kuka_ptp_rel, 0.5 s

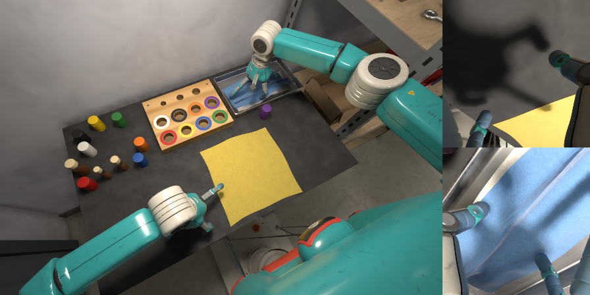R joints 88 20 -85 33 95 -81 29, 628 -167 28, 1 -5 -100, 100 2 1, 74, tips 0 -46 123, 101 0 103, 0 41 123, -96 0 108. L joints 51 63 -55 139 -107 84 100, 311 201 31, 5 -17 -98, 95 30 -1, 89, tips 0 52 123, 101 0 103, 0 -51 124, -98 0 107. Torso joints 399. Base. Camera 224 190 642, 35 -20 -91, -43 -90 4

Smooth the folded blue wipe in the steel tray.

R: PTP_REL {A1 1.95, A2 0.45, A3 1.28, A4 0.15, A5 0.44, A6 -2.62, A7 0.05}
R: GRIP(74.1)
L: GRIP(89.2)
